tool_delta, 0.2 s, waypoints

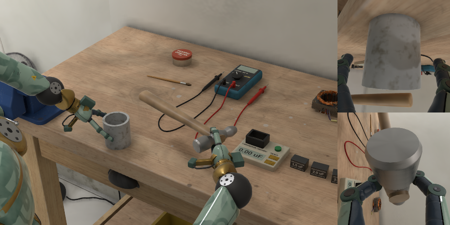R 68 673 953, -16 0 99, 0 -100 0, 11, tips 0 -10 95, 0 12 96. L -172 764 1136, 72 68 11, -15 0 99, 83, tips 0 48 97, 0 -47 97. Camera 1691, -2 54 84, 100 3 0

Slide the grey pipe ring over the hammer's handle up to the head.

R500501500500500500489t500527480i500462462 L502499518t500500500i500499500
